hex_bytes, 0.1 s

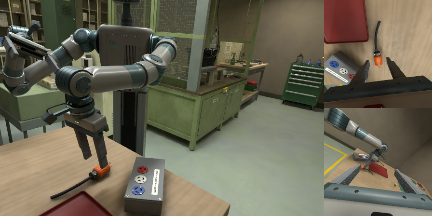R -429 124 724, 64 31 -70, -57 -41 -71, 128. L -180 376 545, 11 98 18, -84 0 54, 64. Camera 451, 3 33 94, 100 -8 0

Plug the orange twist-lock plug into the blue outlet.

8008008008008008000007FD7FD835800800800808
